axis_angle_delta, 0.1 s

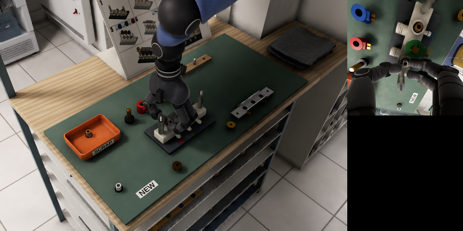R 727 33 64, -3 -1 -100, -99 -17 3, 12, tips 0 -18 159, 15 17 161, -15 15 159. Base. Camera 297 534 785, 44 -54 -72, -75 -66 4

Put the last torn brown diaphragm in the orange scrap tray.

position: 0.0 0.0 2.5; gripper: 1.2; thumb: 0.0 0.0 0.0; index: 0.0 -0.1 -0.1; middle: 0.0 0.1 0.0
base: 0.0 0.0 0.0
